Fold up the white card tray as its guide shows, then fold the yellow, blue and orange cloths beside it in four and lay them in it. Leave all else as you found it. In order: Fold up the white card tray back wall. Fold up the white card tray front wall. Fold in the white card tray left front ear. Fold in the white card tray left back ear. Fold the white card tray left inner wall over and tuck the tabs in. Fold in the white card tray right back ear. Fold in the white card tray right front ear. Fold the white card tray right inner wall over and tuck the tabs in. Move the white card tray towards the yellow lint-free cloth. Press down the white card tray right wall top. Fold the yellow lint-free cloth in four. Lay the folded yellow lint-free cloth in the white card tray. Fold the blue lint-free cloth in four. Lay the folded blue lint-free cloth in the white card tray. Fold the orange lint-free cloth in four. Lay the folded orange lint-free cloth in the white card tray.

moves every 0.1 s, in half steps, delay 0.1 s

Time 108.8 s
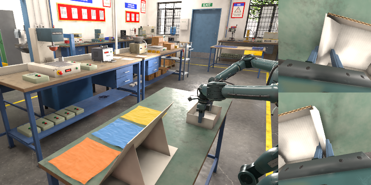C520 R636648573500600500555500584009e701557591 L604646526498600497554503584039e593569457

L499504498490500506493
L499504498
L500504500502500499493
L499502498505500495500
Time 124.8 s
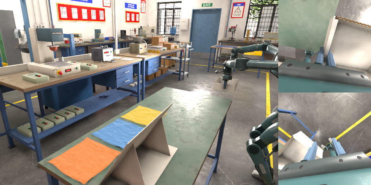C520 R739611725500600500588500548050e814545726 L695630653500600500552500585009e683561581

B500499501
B500497504
B500495507
B500492510
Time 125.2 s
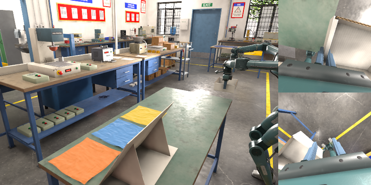C520 R739611725500600500587500549050e814545727 L695630653500600500551500586009e684561581

B500490513
B500488517
B500486520
B501484522
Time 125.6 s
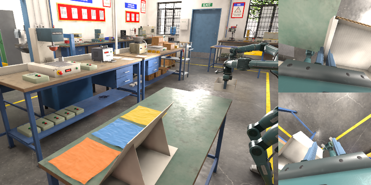C520 R736611726500600500585500552050e811545731 L694630653500600500548500588009e686561580

B501482525
B500480528
B500478531
B501476533
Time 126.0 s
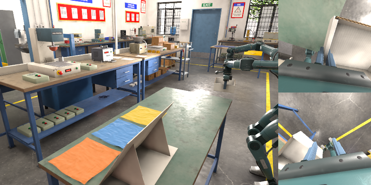C520 R729611728500600500581500559050e804545738 L694630652500600500541500591009e691561579

B501474535
B501473538
B501471541
B501469543
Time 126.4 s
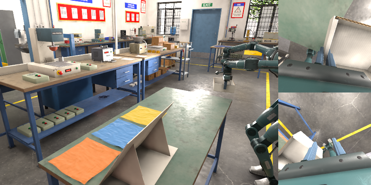C520 R721611730500600500574500567050e794545748 L694630650500600500531500595009e699561577

B501468544
B502467546
B502466548
B502464550
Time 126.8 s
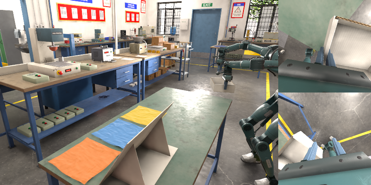C520 R709611731500600500564500577050e780545758 L693630649500600500518500598009e708561577

B501463552
B502462553
B502461554
B502461555
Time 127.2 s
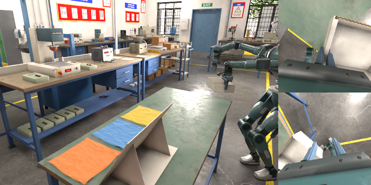C520 R696611731500600500552500586050e762545768 L693630646500600500502500600009e719561578

B502460556
B502460556
B502459556
B502459557
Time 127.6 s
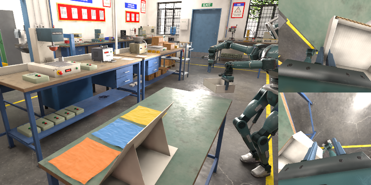C520 R682611728500600500537500593050e741545776 L693630644500600500485500599009e730561581

B502459557
B502459558
B502459557
B502459557
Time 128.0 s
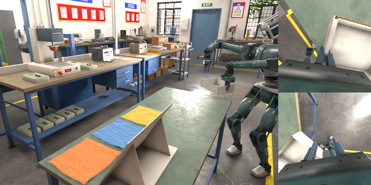C520 R669611722500600500520500598050e719545780 L694630642500600500469500595009e741561586

B502460556
B502460555
B502461554
B502462554
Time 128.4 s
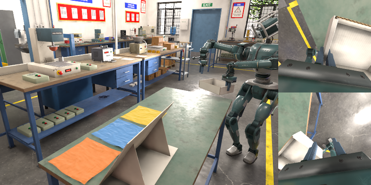C520 R657611715500600501503499600050e696545780 L695630640500600500453500588009e751561592

B502463553
B502463551
B502464549
B502466548
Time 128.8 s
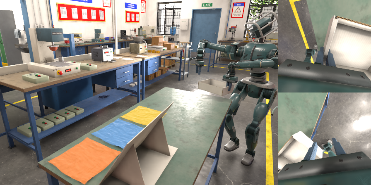C520 R647611706500600500488500599050e675545776 L696630638500600500440500580009e759561600

B501467546
B501468544
B501470542
B501472540
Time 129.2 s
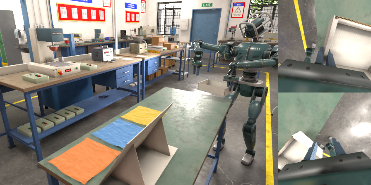C520 R639611698500600500474500597050e658545771 L698630637500600500430500571009e765561608

B501473538
B501475535
B501477532
B501478530
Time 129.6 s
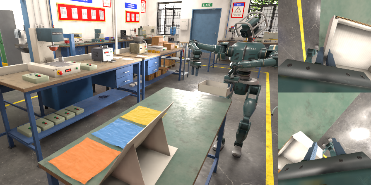C520 R634611690500600500464500593050e644545764 L699630636500600500422500563009e769561614

B500480527
B500482524
B500485521
B500487519
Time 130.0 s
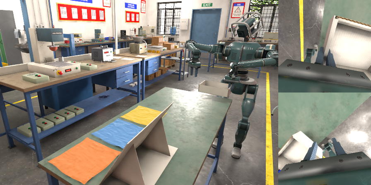C520 R631611684500600500457500590050e634545759 L700630635500600500418500557009e771561620

B500489516
B500491513
B500493509
B500495506
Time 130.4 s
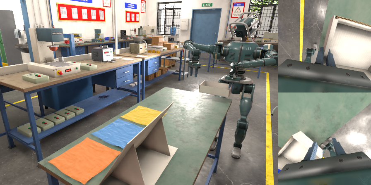C520 R629611680500600500453500588050e629545755 L700630635500600500415500553009e773561623

hold
hold
B500498500
B500496501
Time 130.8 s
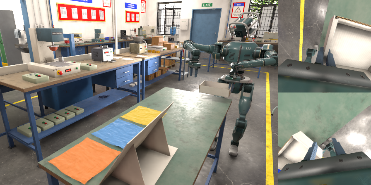C520 R629611680500600500452500588050e628545754 L700630635500600500415500552009e773561624

B500493501
B500491500
B500489500
B500487500
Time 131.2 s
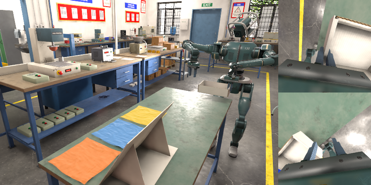C520 R626611681500600500452500588050e625545755 L698630636500600500415500552009e771561625

B500485500
B500483500
B500481500
B500479501
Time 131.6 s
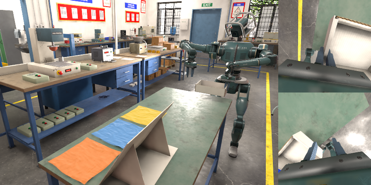C520 R621611685500600500452500588050e620545759 L692630640500600500415500552009e765561628

B500478501
B500476500
B500474500
B500472500
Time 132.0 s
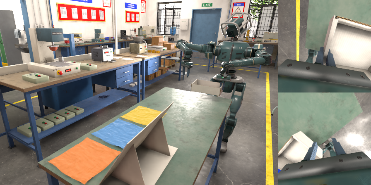C520 R612611689500600500452500588050e612545763 L684630645500600500415500552009e757561633

B500470501
B500469501
B500468500
B500467500
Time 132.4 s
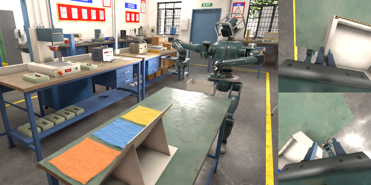C520 R601611696500600500452500588050e601545769 L673630651500600500414500552009e747561639

B500465500
B500464501
B500463501
B500462501
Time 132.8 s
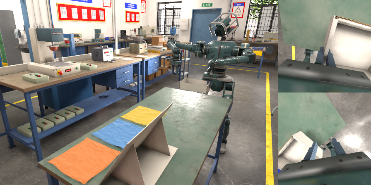C520 R588611703500600500452500588050e588545777 L660630659500600500414500552009e734561647

B500461500
B500461500
B500461500
B500460501
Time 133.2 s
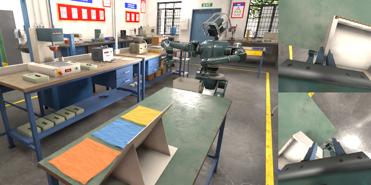C520 R574611712500600500452500587050e574545785 L646630667500600500414500552009e720561655

B500459501
B500459501
B500458500
B500458500
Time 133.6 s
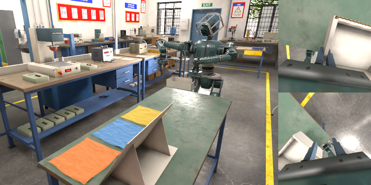C520 R559611720500600500451500587050e559545794 L631630676500600500414500551009e705561664

B500459500
B500460501
B501460501
B501460501
